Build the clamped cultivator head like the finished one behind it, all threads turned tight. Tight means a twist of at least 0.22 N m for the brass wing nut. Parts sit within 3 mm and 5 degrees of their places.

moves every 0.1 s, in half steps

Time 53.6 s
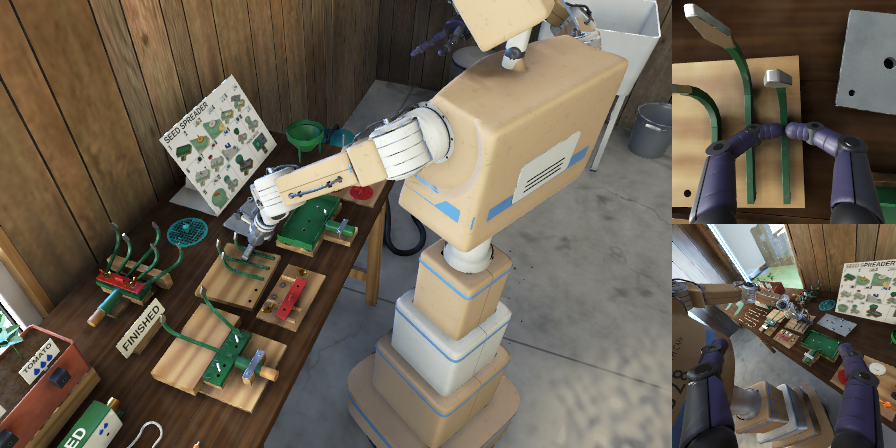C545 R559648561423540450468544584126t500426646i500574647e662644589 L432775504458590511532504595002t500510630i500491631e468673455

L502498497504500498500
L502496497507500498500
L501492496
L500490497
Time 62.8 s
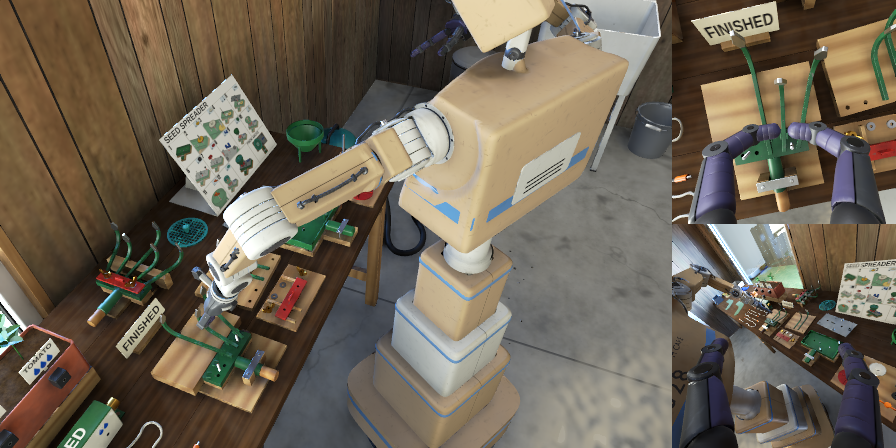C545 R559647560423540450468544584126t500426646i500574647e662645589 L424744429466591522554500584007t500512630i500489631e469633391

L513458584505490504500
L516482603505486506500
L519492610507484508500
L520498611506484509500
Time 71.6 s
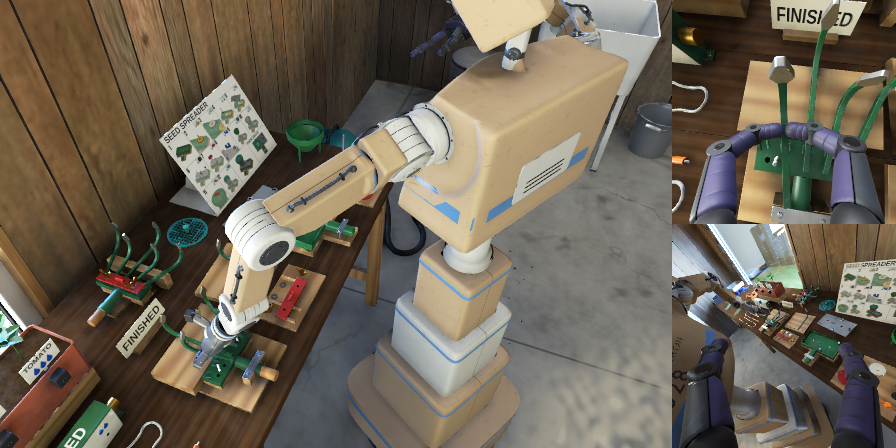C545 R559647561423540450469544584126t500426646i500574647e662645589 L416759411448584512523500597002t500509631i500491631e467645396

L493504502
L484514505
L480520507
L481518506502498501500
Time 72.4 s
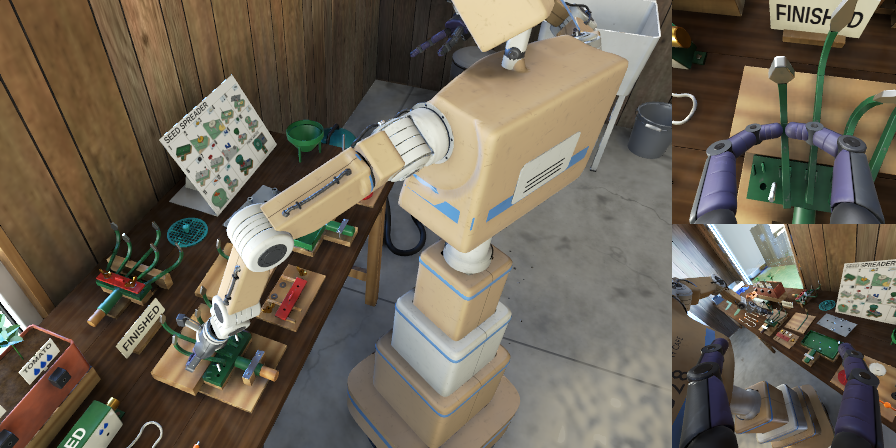C545 R559647561423540450469544584126t500426646i500574647e662644589 L410765412447584513522499598002t500509631i500491631e465652401

L503502500
L501500498
L501500498
L504500498
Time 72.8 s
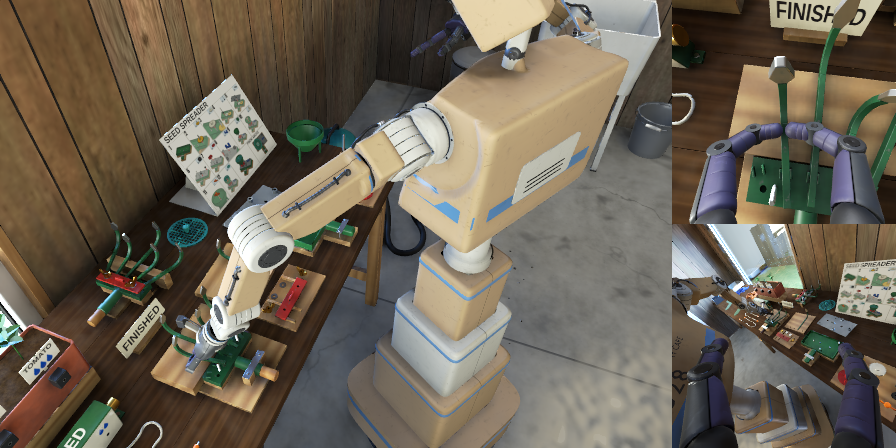C545 R559647561423540450469544584126t500426646i500574647e662644589 L410766412448584513522499598002t500509631i500491631e465653402

L506502499
L504502501
hold
L502500501
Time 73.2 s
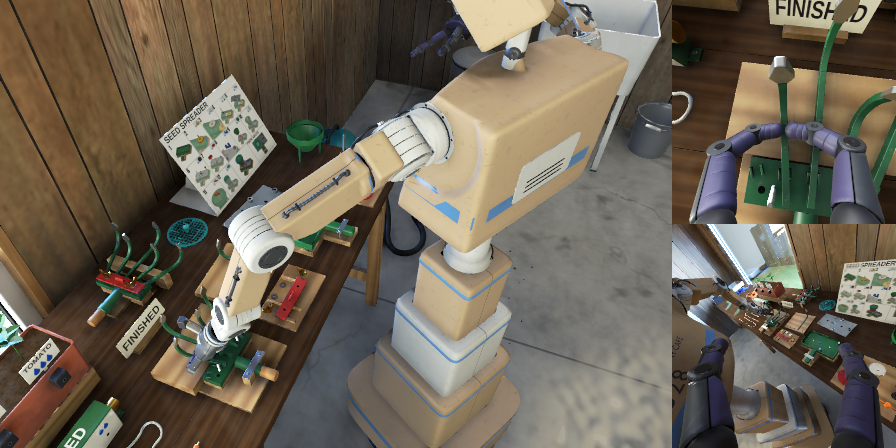C545 R559647561423540450469544584126t500426646i500574647e662644589 L410767412447584513522499598002t500509631i500491631e465654402

L500502500
L501502498
L503502500
L504502498
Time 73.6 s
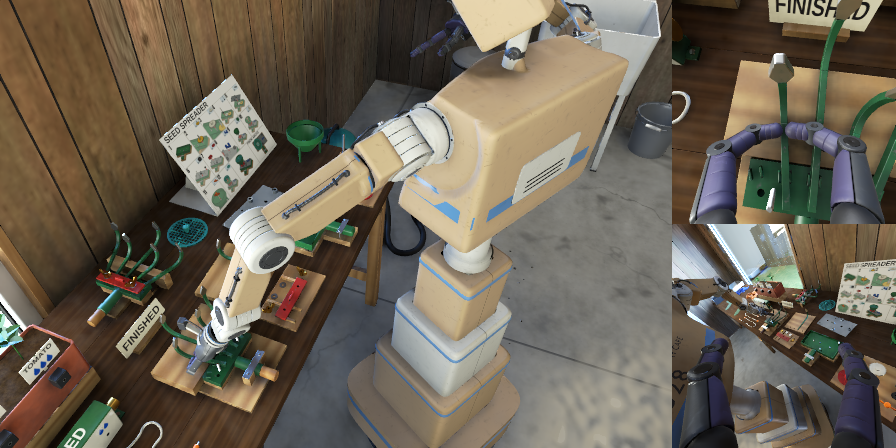C545 R559647561423540450469544584126t500426646i500574647e662644589 L410768412448584513522499598002t500509631i500491631e466656403

hold
hold
hold
Lt500491494i500515491
Lt500500501i500501500
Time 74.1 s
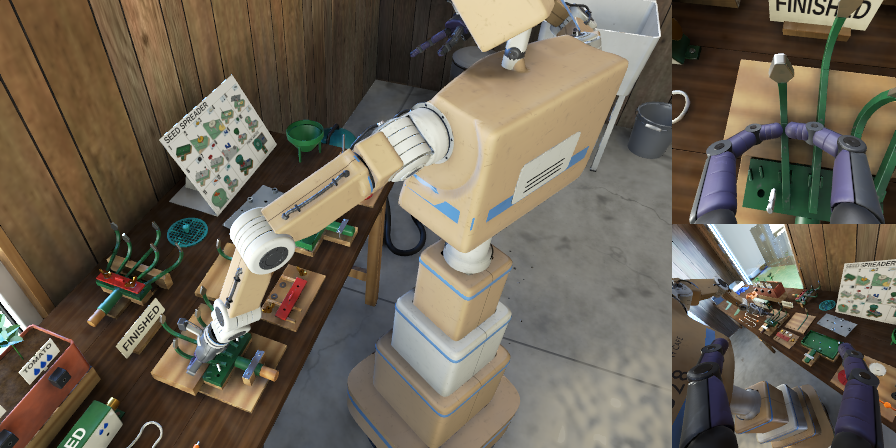C545 R559647561423540450469544584126t500426646i500574647e662644589 L410769412448584513522499598002t500510631i500491632e466656403

Lt500502500i500498500
Lt500504500i500496500
hold
Lt500501500
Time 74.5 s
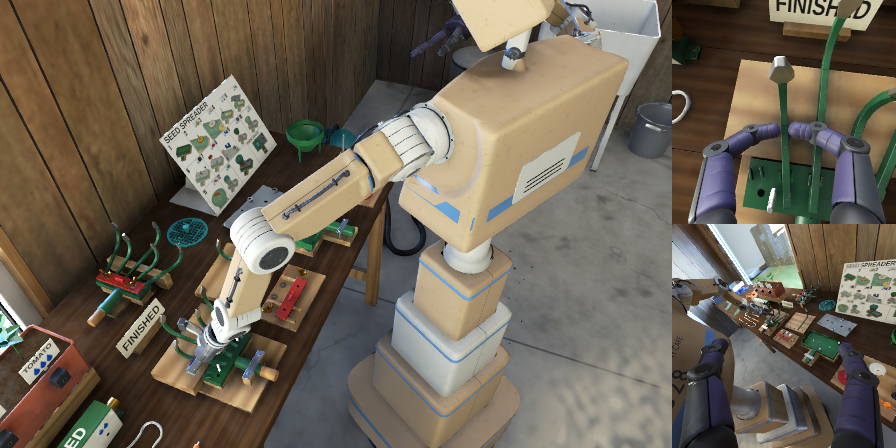C545 R559647561423540450469544584126t500426646i500574647e662644589 L410769412448584513522499598009t500513631i500488632e466656403

Lt500499499i500500499
Lt500499499
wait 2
L511470498
L522442496
L532418494
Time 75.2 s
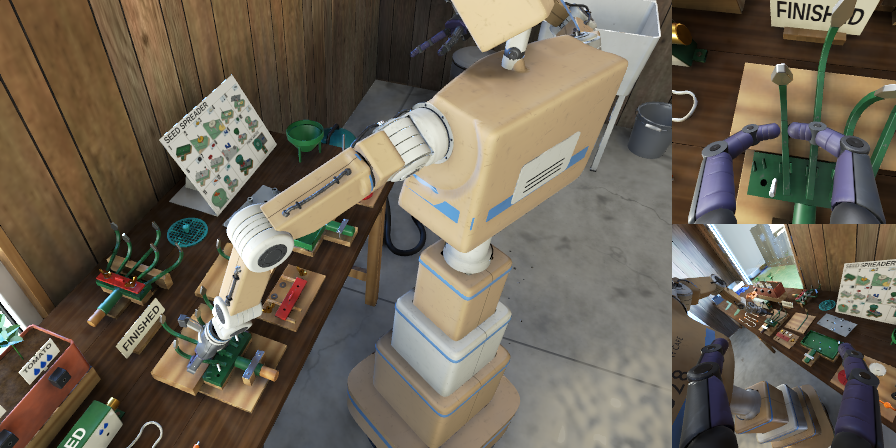C545 R558647561423540450469544584126t500426646i500574647e662644589 L412763412447584512522499598007t500512630i500488631e466650400

L535408496
L526396504
L516398522502502501500
L515428558501504506500
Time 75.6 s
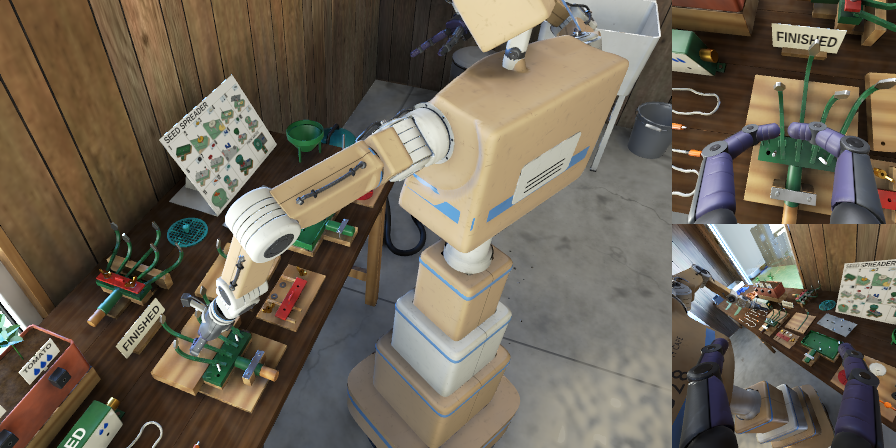C545 R559647560423540450468544584126t500426646i500574647e662644589 L417744413447584513522499598007t500512630i500488631e470632390

L520464591503504510500
L523488608503504510500
L525494612505504511500
L526498613503504512500
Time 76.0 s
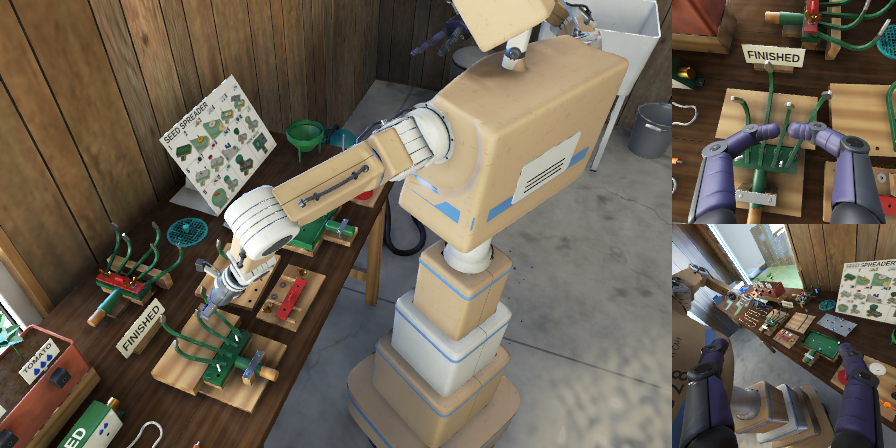C545 R559648561423540450469544584126t500426646i500574647e662644589 L421739434442580516525499597007t500512630i500488631e469634392

L526498610503504512500
L525498612502504511500
L526498610502504511500
L526498610505504511500
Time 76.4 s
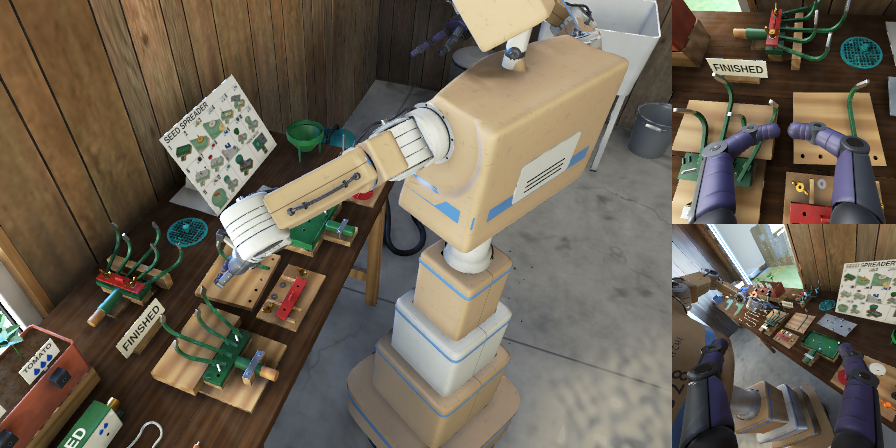C545 R559647561423540450469544584126t500426646i500574647e662644589 L426739457436575518528500596007t500512630i500488631e464645401

L526498608505504511500e479552569
L526498608503504512500
L524502609502504511500
L524522599503504510500
